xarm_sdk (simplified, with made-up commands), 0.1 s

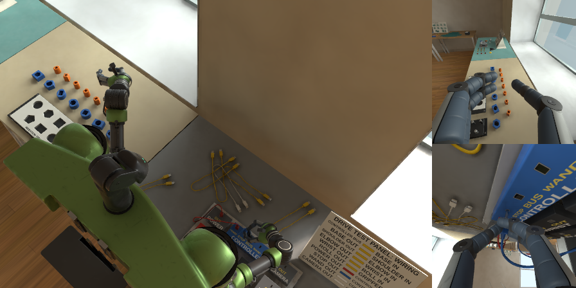R 456 -166 76, -15 64 -75, -90 -41 -17, 0, tips 0 -10 144, 12 -2 143, -12 11 145. L 466 638 509, 15 92 -35, 98 -19 -8, 24, tips 0 21 145, 12 -19 146, -12 -20 147. Base. Camera -120 -361 1762, 42 30 -86, 64 -77 4
right.set_servo_cartesian([456.1, -165.5, 75.5, -167.0, 39.7, -57.1])
right.set_gripper_position(0)
right.move_thumb(0.0, -10.4, 143.9)
right.move_index(11.5, -2.5, 143.0)
right.move_middle(-11.5, 11.3, 145.4)
left.set_servo_cartesian([465.7, 638.1, 509.1, -167.9, -68.9, 67.6])
left.set_gripper_position(163)
left.move_thumb(0.0, 21.4, 145.2)
left.move_index(11.5, -19.4, 146.2)
left.move_middle(-11.5, -20.3, 146.9)
base.move(0.0, 0.0, 0.0)

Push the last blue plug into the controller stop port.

right.set_servo_cartesian([454.7, -164.3, 56.7, -167.2, 39.6, -57.2])
right.move_thumb(0.0, -0.4, 140.0)
right.move_index(11.5, -6.5, 141.4)
right.move_middle(-11.5, -5.1, 138.0)
left.set_servo_cartesian([466.1, 638.1, 508.7, -167.8, -68.8, 67.6])
